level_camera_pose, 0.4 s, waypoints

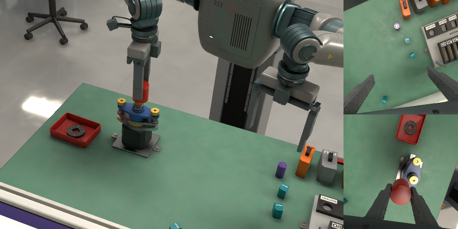R -23 819 1146, 0 100 -1, 27 1 96, 44. L 319 785 946, -1 100 0, 83 0 -56, 128. Camera 1051, 5 62 79, 100 -8 0
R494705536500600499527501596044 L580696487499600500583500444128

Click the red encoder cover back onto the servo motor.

R493709546500600500524500597036 L580696486500600500583500444128
